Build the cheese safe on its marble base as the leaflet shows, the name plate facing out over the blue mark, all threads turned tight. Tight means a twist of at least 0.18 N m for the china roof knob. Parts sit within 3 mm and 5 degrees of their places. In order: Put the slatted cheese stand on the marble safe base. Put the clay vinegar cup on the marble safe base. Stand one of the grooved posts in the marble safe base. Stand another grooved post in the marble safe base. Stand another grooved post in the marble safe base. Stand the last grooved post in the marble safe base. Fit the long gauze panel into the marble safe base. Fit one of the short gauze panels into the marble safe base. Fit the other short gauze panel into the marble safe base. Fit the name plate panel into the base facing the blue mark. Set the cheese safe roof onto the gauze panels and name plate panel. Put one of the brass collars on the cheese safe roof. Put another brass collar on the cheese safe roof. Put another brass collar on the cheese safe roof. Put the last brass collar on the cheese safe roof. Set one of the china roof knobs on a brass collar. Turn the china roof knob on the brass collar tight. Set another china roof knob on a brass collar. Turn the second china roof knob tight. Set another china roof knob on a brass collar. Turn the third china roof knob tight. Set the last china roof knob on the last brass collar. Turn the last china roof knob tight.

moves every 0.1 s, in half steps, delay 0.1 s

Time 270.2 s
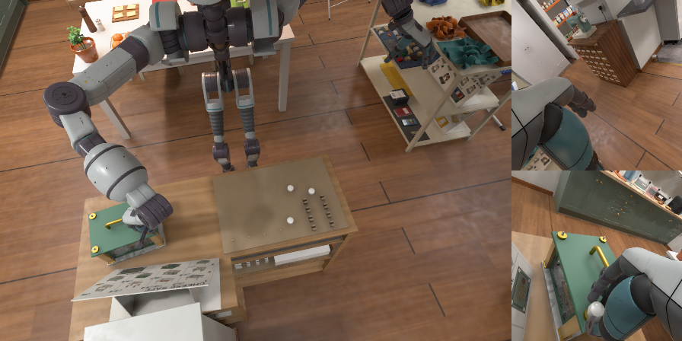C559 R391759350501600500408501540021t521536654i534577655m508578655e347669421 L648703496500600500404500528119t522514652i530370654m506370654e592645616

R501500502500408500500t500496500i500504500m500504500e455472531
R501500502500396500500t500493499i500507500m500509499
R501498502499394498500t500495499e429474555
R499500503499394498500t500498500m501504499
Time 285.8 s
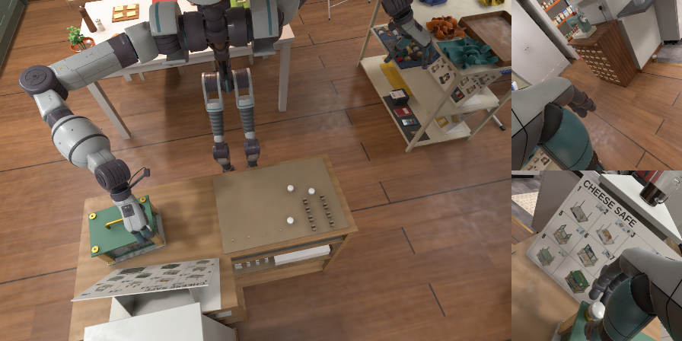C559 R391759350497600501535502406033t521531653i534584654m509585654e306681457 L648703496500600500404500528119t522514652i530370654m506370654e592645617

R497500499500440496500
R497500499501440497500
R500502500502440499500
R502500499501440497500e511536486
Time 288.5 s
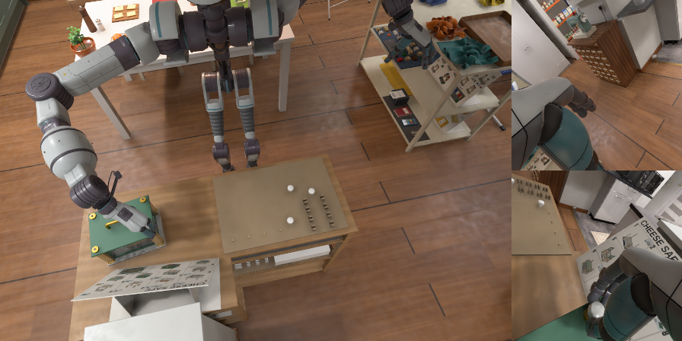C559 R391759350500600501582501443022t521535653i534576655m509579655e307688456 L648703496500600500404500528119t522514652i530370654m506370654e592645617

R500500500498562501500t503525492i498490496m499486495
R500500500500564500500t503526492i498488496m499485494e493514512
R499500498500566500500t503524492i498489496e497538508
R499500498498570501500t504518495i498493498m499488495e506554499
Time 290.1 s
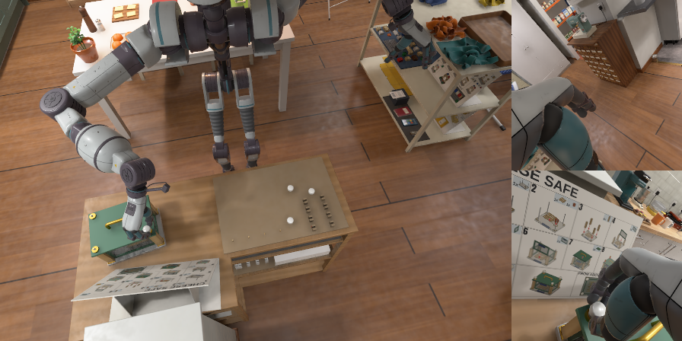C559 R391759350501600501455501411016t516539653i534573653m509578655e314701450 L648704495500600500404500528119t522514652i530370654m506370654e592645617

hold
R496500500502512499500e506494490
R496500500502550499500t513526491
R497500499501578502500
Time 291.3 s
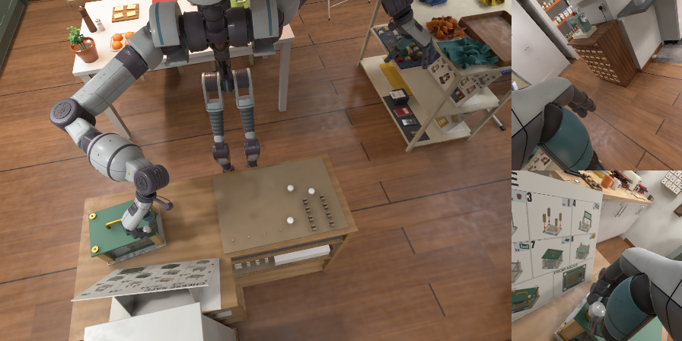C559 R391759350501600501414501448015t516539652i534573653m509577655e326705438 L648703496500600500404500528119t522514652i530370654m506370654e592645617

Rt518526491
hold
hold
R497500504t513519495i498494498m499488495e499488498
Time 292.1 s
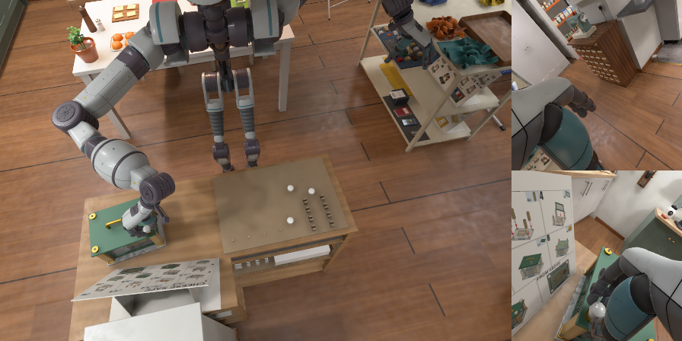C559 R391759350500600501404500472018t515537653i535573654m508578655e331701433 L648704495500600500404500528119t522514652i530370654m506370654e592645616

R504452500502498499500t500500499i500501500e498434492
R530438503502488499500t500499499i500503500m500504500e503422488
R557446508502476499500t502494500i500508500m500507500e512426483
R589476510502464499500t504491501i499511501m500509500e524456480
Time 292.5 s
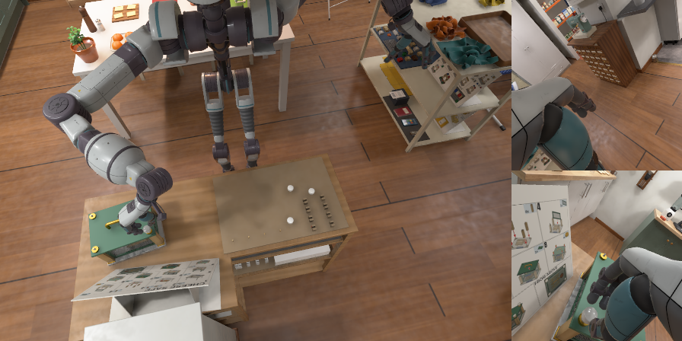C559 R392751350500600501405500469021t515536652i535576654m508580655e331689431 L647703496500600500404500528119t522514652i530370654m506370654e592645616

R611508513502456499500t505493501i499510501e534490475
R620532518500452500500e542510471
R621538519499452498500t502499500m501501499e542514473
R621536517499452498500e544512472
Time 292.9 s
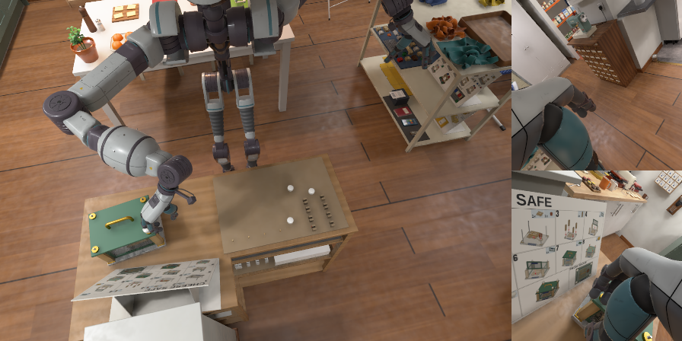C559 R414751353499600502418500442039t520528653i534587655m508588655e338684426 L648703496500600500404500528119t522514652i530370654m506370654e592645616

R621538519501452497500t501500500e549516472
R621540519501452497500e549518472
R621536517498452496500e552516475
R620540518499452498500e553534477
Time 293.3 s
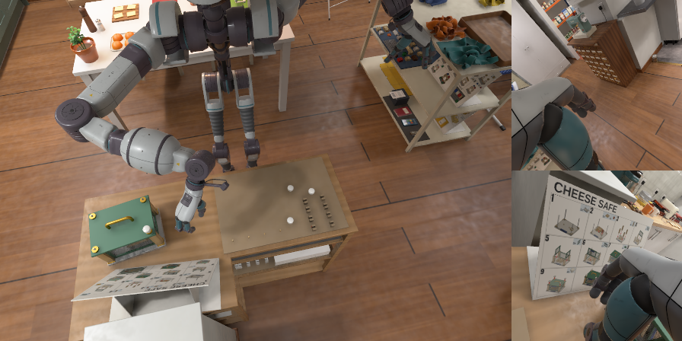C559 R440758357499600502443501418040t521528653i534588655m509589654e349687419 L648703496500600500404500528119t522514652i530370654m506370654e592645616

R620536518499452498500e554536478
R621542519501452497500e557534479
R621536517498452496500e559522480
R621538517498452496500e562520481
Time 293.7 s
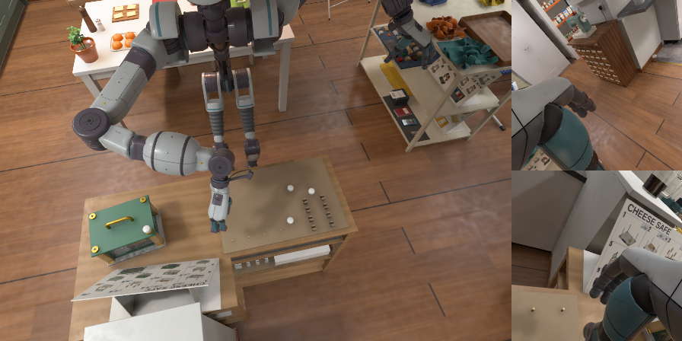C559 R465767361498600502475501403040t521528653i534588655m509589654e361693414 L647703496500600500404500528119t522514652i530370654m506370654e592645616

R621540519500452496500e563522483
R621538519500452496500e566522484
R620538518498452496500e568522485
R620540518499452498500e572524488
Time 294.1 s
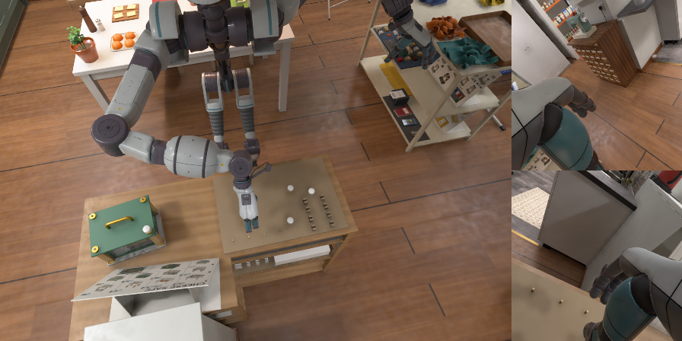C559 R491774365499600501510502401040t521528653i534588655m509589654e376697410 L648703496500600500404500528119t522514652i530370654m506370654e592645616

R619538516499452498500e573522491
R612534515498456496500e571520495
R600532514500460496500e564518495
R577524512500470496500e550516498
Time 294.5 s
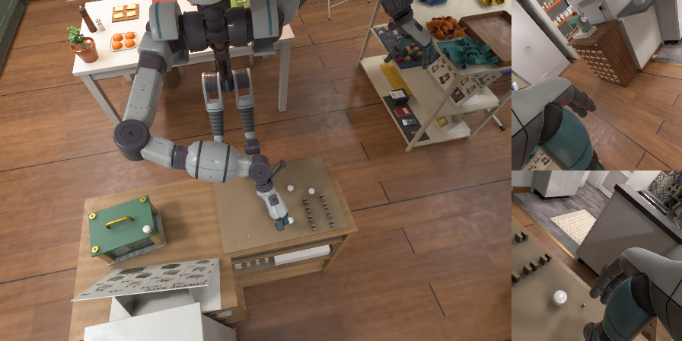C559 R516782368498600501543501410040t521528653i534588655m509589654e392700407 L648703496500600500404500528119t522514652i530370654m506370654e592645616

R550516507499480498500
R525506501499490498500
hold
hold
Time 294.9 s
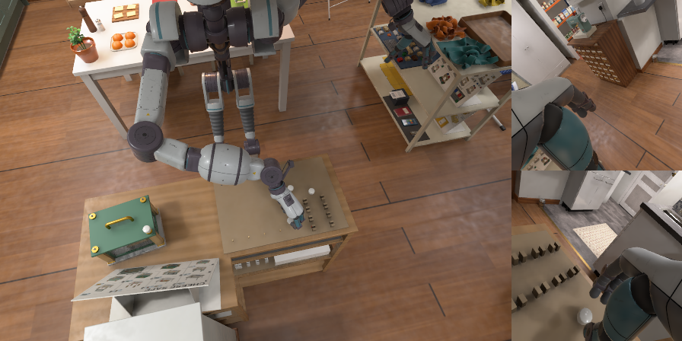C559 R528786370498600500557501418040t521528653i534588655m509589654e401702407 L648703496500600500404500528119t522514652i530370654m506370654e592645616

R499500498499500498500
R500500500
R500502500
R500514500
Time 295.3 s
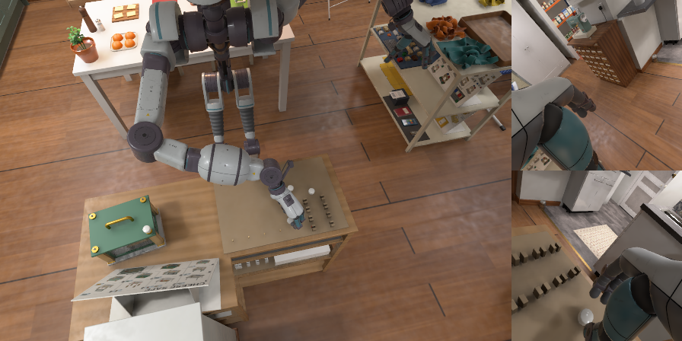C559 R528786370499600500558501418040t521528653i534588655m509589654e401703407 L647703496500600500404500528119t522514652i530370654m506370654e592645617

R500530500
R500538500
R500536500e506518504
R500530500e505512502
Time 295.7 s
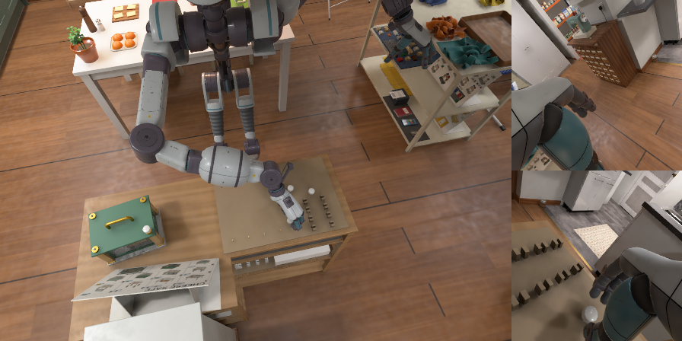C559 R528791370499600500558501418040t521528653i534588655m509589654e401706408 L648703496500600500404500528119t522514652i530370654m506370654e592645617

R500522500
R500514500
hold
hold
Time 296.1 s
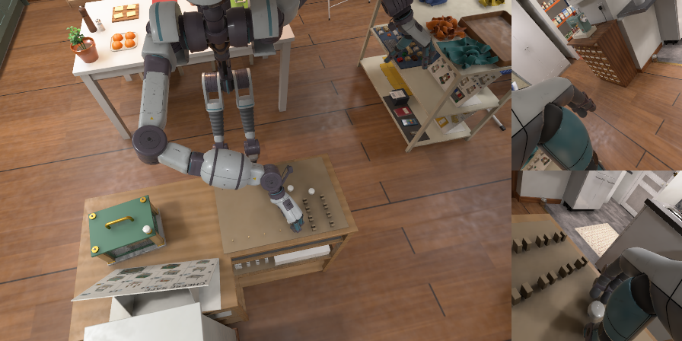C559 R528796370499600500558500418040t521528653i534588655m509589654e402709408 L648703496500600500404500528119t522514652i530370654m506370654e592645616

hold
Rt500503500i500496500m500497500
Rt500505500i500495500m500496500
Ri500495500m500496500
Rt500504500i500495500m500496500
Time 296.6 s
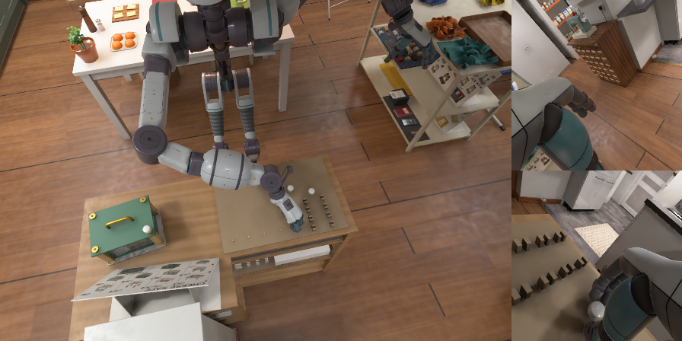C559 R528796370500600500558500418033t521531653i534584655m509586654e402709408 L648703496500600500404500528119t522514652i530370654m506370654e592645617

Rt500503500i500495500m500496500
Rt500503500i500495500m500496500
Rt500503500i500495500m500496500
Rt500504500i500495500m500496500
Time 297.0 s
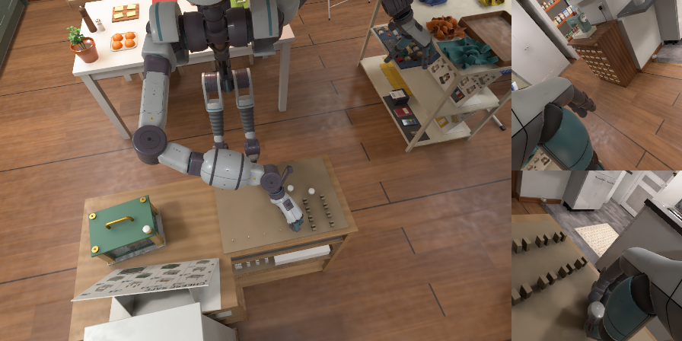C559 R528796370500600500558500418024t521535653i534578655m509581654e402709408 L648703496500600500404500528119t522514652i530370654m506370654e592645616

Rt500504500i500499500m500496500
Rt500499500m500496500
Rm500499500
Rt501506499i499495499m500499499
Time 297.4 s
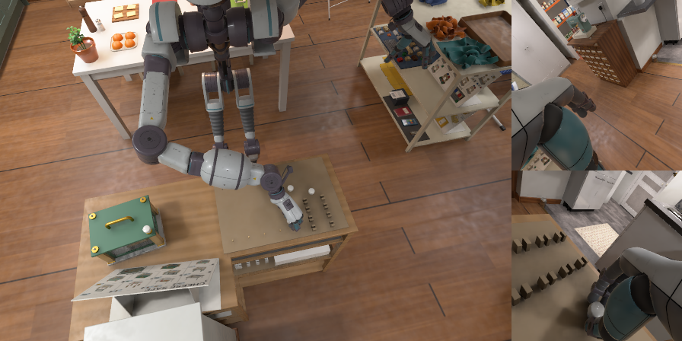C559 R528796370500600500558500418022t521535653i534577655m509577655e402709408 L648703496500600500404500528119t522514652i530370654m506370654e592645616

Rt501512497i499493498m499497498
Rt501512497
hold
Rt501510498m500496499
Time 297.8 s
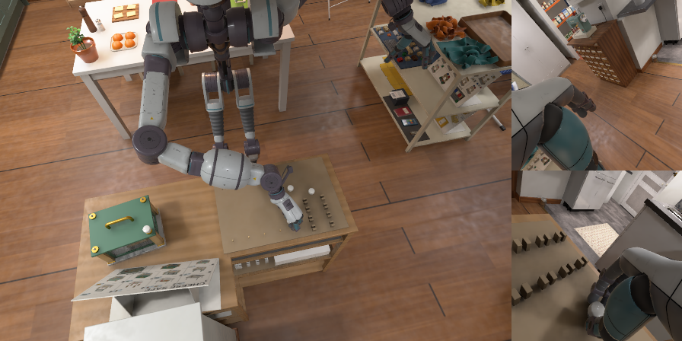C559 R528796370500600500558500418019t521537653i534576655m509577654e402709408 L648703496500600500404500528119t522514652i530370654m506370654e592645616

Ri499493498
hold
Rt501511497
R496486500
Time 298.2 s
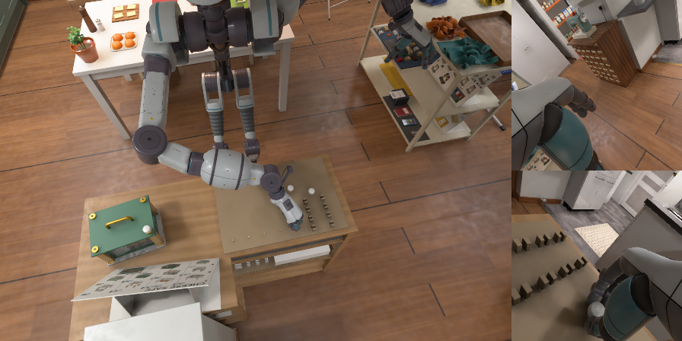C559 R528796370500600500558500418019t521537653i534576655m509577654e402709408 L648703496500600500404500528119t522514652i530370654m506370654e592645616

R490464498500498500500t501512497
R467448492500492500500
R429450487501484502500m500495498e425450496
R397454481501478502500t501513497i499492498e397446503
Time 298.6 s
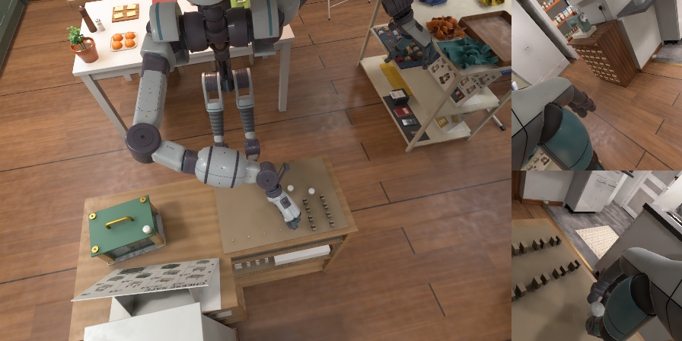C559 R523789369499600500561500421018t521537653i534576655m509577654e398705408 L648703496500600500404500528119t522514652i530370654m506370654e592645617

R382456477502474499500e384448512
R377460475502474499500e383450519
R377460475502474499500t502514496e387448524
R379458474503474501500e394450529
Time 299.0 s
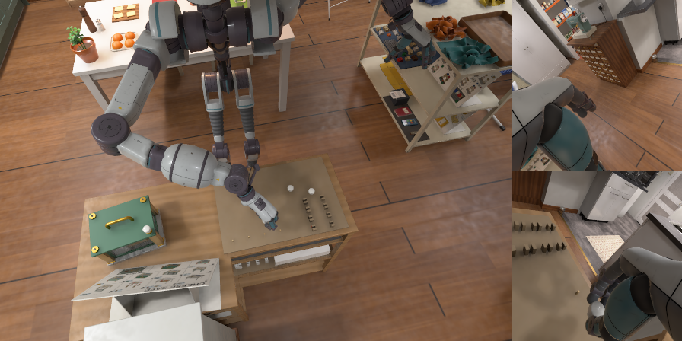C559 R499780364499600499574500433018t521537653i534575655m509577654e375694410 L647703496500600500404500528119t522514652i530370654m506370654e592645617

R379458474503472501500e399454535
R379458474502472499500e406462539
R377460475502474499500e410474544
R375462476503474501500e415488545
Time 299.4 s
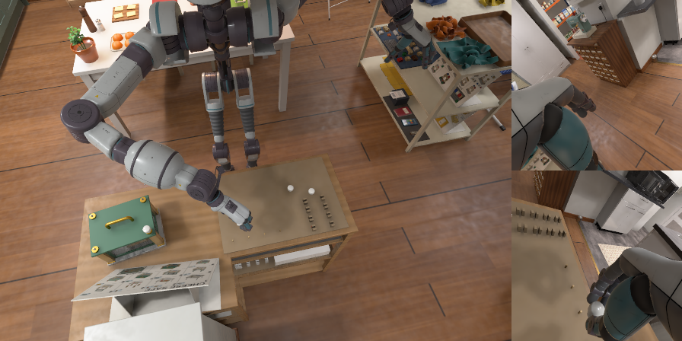C559 R473771359499600499586500449018t521538653i534576655m509577654e353685417 L648703496500600500404500528119t522514652i530370654m506370654e592645617

R376458473503472501500e422496546
R377462475503472501500e431506545
R379458474503474501500e439508543
R377460475503474501500e447510541
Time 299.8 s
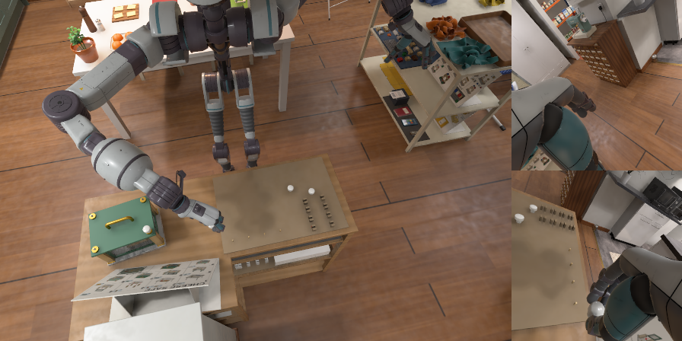C559 R447763354499600499594500467018t521538653i534576655m509577654e336683427 L647703496500600500404500528119t522514652i530370654m506370654e592645617

R377460475503472501500e456506537
R377460475503472501500e466502530
R379462474503474501500t502513497i498491497e472500525
R378462472501474502500e481496516
